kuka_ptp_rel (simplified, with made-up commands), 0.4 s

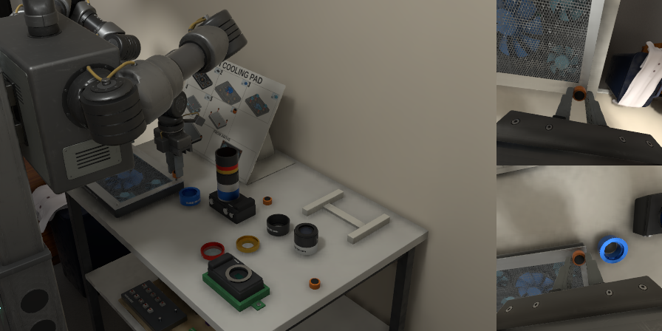R joints 97 -22 -123 95 -55 3 -162, 363 95 66, 0 0 -100, 14 -99 0, 23. L joints 91 58 -122 130 -65 -19 157, 348 363 65, 0 0 -100, 2 100 0, 23. Torso joints 777. Base. Camera -313 -1232 929, 49 71 -50, 81 -58 -3

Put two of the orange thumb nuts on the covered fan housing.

R: PTP_REL {A1 -2.99, A2 0.80, A3 1.65, A4 -1.44, A5 -3.06, A6 -1.74, A7 -1.96}
R: GRIP(0.0)
L: PTP_REL {A1 -1.27, A2 -0.13, A3 -0.20, A4 -1.05, A5 1.06, A6 -0.80, A7 -1.11}
L: GRIP(0.4)
